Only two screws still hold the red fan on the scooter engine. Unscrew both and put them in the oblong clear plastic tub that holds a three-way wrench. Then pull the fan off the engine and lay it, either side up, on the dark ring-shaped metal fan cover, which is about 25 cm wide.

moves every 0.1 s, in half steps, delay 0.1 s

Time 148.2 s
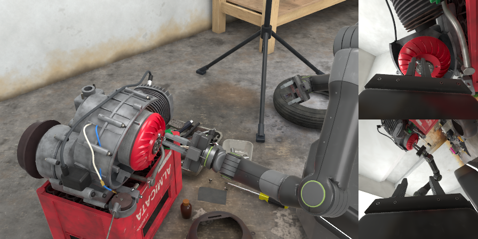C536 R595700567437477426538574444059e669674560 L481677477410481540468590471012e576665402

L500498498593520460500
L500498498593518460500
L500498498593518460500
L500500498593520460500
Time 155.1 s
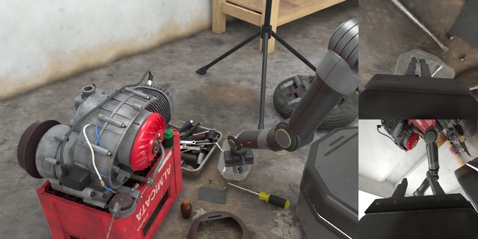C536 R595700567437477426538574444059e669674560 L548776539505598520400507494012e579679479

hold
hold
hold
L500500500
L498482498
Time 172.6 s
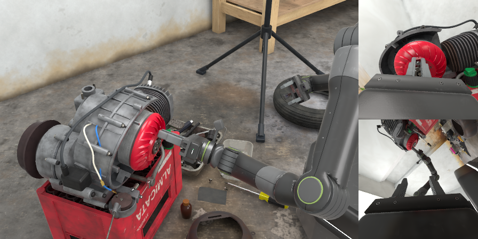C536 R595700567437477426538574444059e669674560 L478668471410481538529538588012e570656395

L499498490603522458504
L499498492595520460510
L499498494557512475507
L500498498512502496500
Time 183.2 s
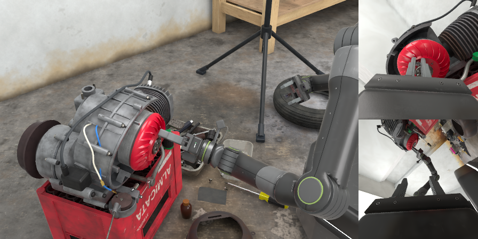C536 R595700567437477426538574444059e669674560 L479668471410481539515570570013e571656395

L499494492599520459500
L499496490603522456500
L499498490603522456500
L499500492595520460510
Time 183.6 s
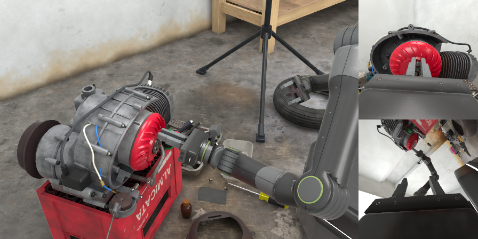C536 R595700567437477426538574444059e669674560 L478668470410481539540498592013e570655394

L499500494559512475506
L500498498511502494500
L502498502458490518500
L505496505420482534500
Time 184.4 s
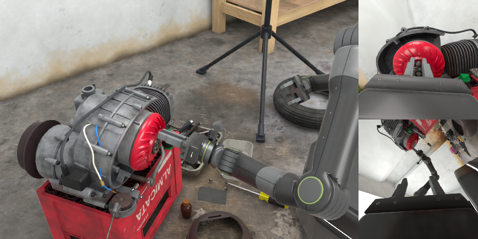C536 R595700567437477426538574445059e669674560 L479668471410481539527544586019e570655394

L503500504441488527500
L502498500485496508500
L502496498538508484500
L499494494580516466495
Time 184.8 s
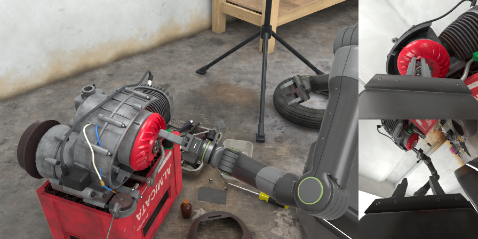C536 R595700567437477426538574444059e669674560 L479668471410480539515570570012e571656395

L499494492599520457500
L499496492603522456504
L499498490603522456500
L497498492595520460510
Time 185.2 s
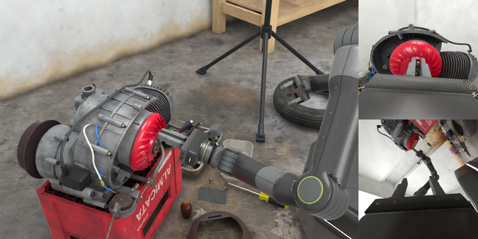C536 R595700567437477426538574444059e669674560 L478668470410480539540498592012e570655394

L499498494557512475507
L502498498512502496500
L503496504460492518500
L503496508420482534500
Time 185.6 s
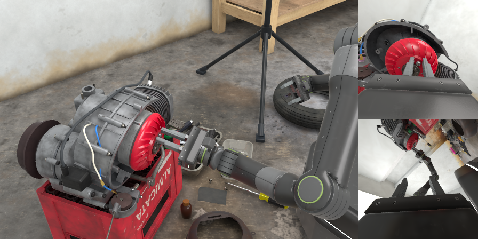C536 R595700567437477426538574444059e669674560 L478668469410481538543467584021e570654393

L505496507403478543500
L505498507399478543500
L503502508399480543500
L503502506407480540489
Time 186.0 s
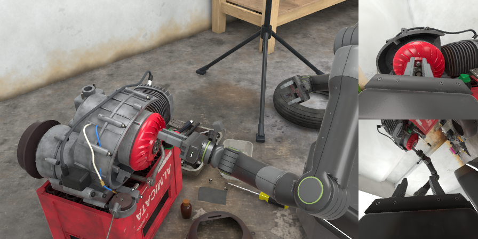C536 R595700567437477426538574444059e669674560 L479668471410480539527543586019e570656394

L502500502441486525500
L502498500485496506500
L502496498538508484500
L501494494580518466495
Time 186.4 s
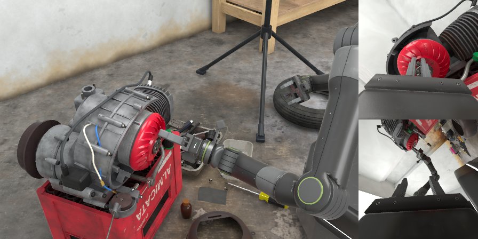C536 R595700567437477426538574444059e669674560 L479668471410480539515570570012e571656395

L499494492599522459500
L499496492603522456500
L499496492603520456504
L499498492595520460510
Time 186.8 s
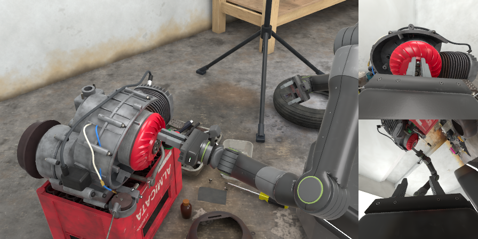C536 R595700567437477426538574444059e669674560 L478668470410481539540497592012e570655394

L499498494557512475507
L502498498512502496500
L502496502460492518500
L503496506420482534500
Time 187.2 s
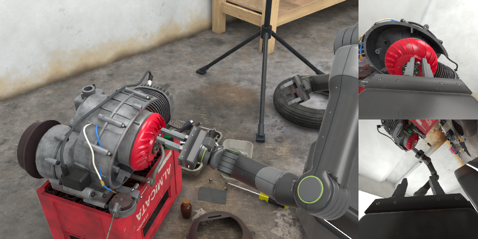C536 R595700567437477426538574444059e669674560 L478668469410481538543467584019e570654393

L503496508403478541500
L505500507399478543500
L505500507397480544500
L503502506407482540500
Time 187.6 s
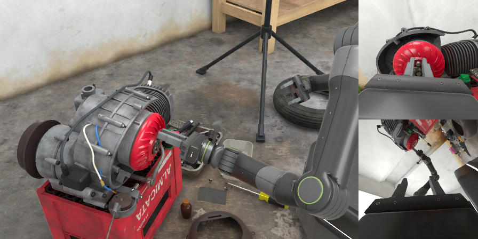C536 R595700567437477426538574444059e669674560 L479668471410480538527543586019e570656394

L503500504443488525500
hold
hold
L500498500500500500500
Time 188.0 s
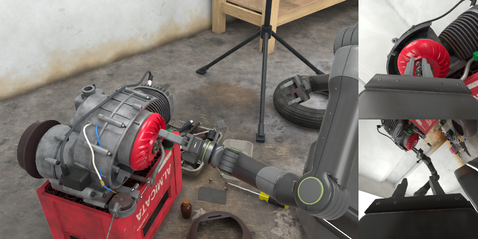C536 R595700567437477426538574444059e669674560 L479668471410481539513574566019e571656395

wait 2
L502498500498500502489
L502498500504500499500
L502496498542508482500
L499494494582518466500
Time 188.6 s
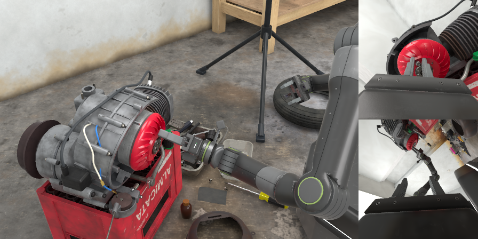C536 R595700567437477426538574444059e669674560 L479668471410480539515570570019e571657395

L499494492599522459500
L499496492601522457500
L499498492601522457500
L497498492595520460506
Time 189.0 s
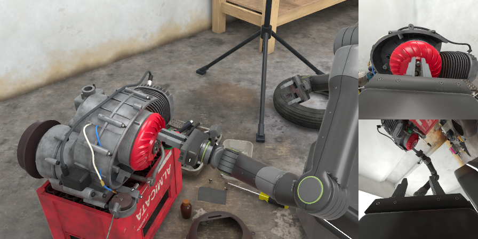C536 R595700567437477426538574444059e669674560 L478668470410481539540498592013e570655394

L499498494559512475500
L500498498512502496500
L502496502458490518500
L503496506420482534500
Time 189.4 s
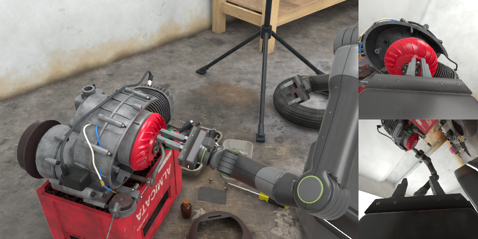C536 R595700567437477426538574444059e669674560 L478668469410481539543467584018e570654393

L503498508403478543500
L505500507399478543500
L505500507399478543500
L503500506407480540489
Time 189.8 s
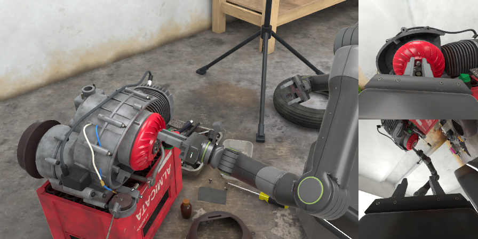C536 R595700567437477426538574444059e669674560 L479668471410480539527543586019e570656394

L503500504441488525500
L502498502483498507500
L502496498538508484500
L499494494582516466500
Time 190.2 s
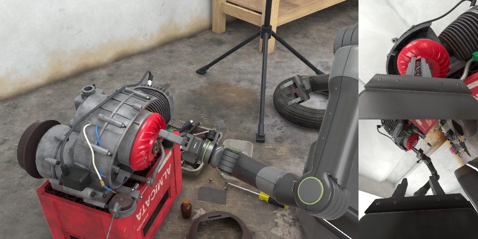C536 R595700567437477426538574444059e669674560 L479668471410480539515570570013e571656395

L499494492599520457500
L497496490603522456495
L497498490603522456500
L497500492595520460510
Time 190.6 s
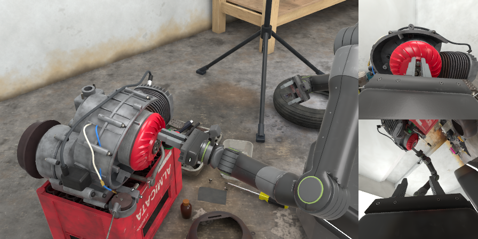C536 R595700567437477426538574444059e669674560 L478668470410481539540497592013e570655394

L499500494557512475506
L500498498512502496500
L502498502460490518500
L503496506420482534500
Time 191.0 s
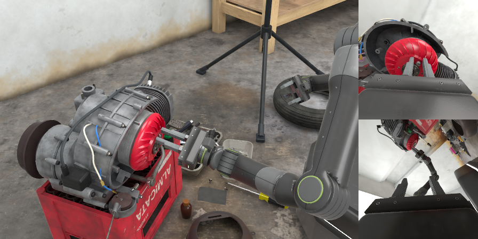C536 R595700567437477426538574444059e669674560 L478668469410481539543467584023e570654393

L505496507401480541500
L505498509397478544500
L503500508399478543500
L503502506409480540489
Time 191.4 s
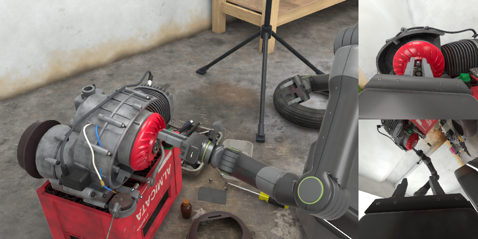C536 R595700567437477426538574444059e669674560 L479668471410481538527544586019e570655394

L503502504441488525500
L502500500483498507500
L501496496538508484500
L501494494582516466495
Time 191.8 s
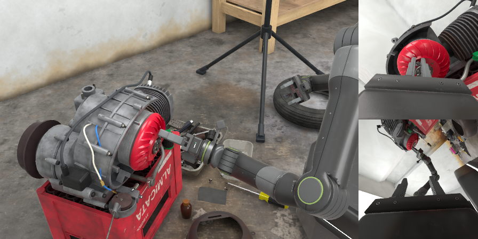C536 R595700567437477426538574444059e669674560 L479668471410481539515570570013e571656395

L499496492599520457500
L499496490603522456500
L499498490603522456500
L499500492595520460510
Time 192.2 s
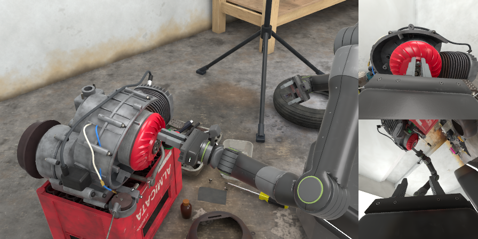C536 R595700567437477426538574444059e669674560 L478668470410481539540497592013e570655394

L499500494557512475506
L502498498512502496500
L502498502460490518500
L505498505420482534500
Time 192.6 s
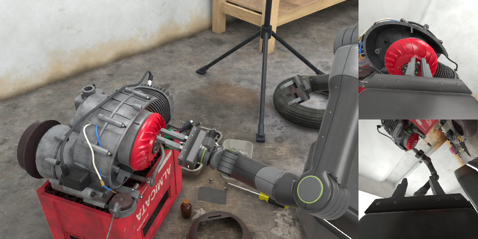C536 R595700567437477426538574444059e669674560 L478668469410481538543467584019e570654393

L505496507401480541500
L503498508397478544500
L503500508399478543500
L503502508409480540489
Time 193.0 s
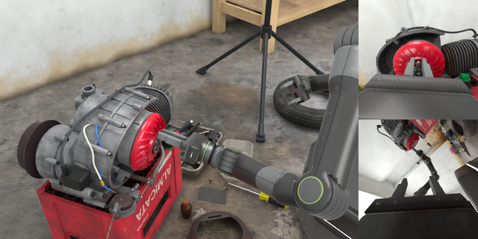C536 R595700567437477426538574444059e669674560 L478668471410480539527544586019e570655394

L503500504441488525500
L502498500483498507500
L502494498538508484500
L499494494582516466500
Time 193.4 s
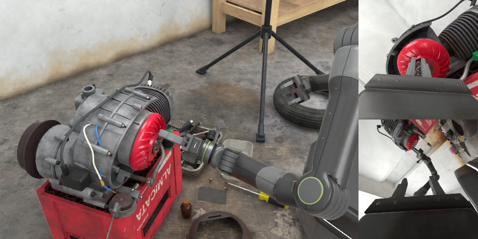C536 R595700567437477426538574444059e669674560 L479668471410481539515570570013e571656395

L499494492599520459500
L499496492603522456495
L499498492603522456500
L497498492595520460510
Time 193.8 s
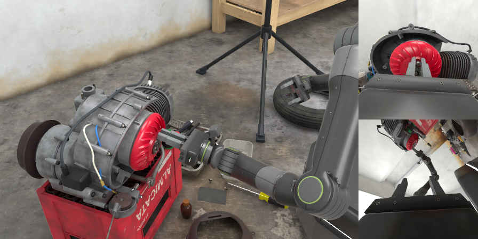C536 R595700567437477426538574444059e669674560 L478668470410481539540497592013e570655394

L499498494557512475506
L502498498512502496500
L503496504460490518500
L503496506420482534500
